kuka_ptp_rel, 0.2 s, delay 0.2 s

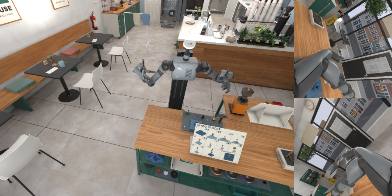R joints 4 31 57 119 -86 81 -118, 418 -365 515, 42 91 1, 90 -42 -10, 96, tips 17 -13 122, 29 106 123, 6 107 125, -18 107 121. L joints -21 45 48 135 -104 52 -73, 460 321 465, 72 -70 6, -65 -63 42, 96, tips 17 13 122, 29 -106 123, 6 -107 125, -13 -40 67. Torso joints 679. Base. Camera 1649 -282 1315, -74 -8 -67, -11 99 0

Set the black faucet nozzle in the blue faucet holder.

R: PTP_REL {A1 0.14, A2 0.27, A3 0.04, A4 -0.07, A5 0.03, A6 0.02, A7 0.24}
L: PTP_REL {A1 4.93, A2 2.20, A3 -7.31, A4 -1.44, A5 -0.03, A6 1.51, A7 0.11}
SET_torso({t1 -1.6})
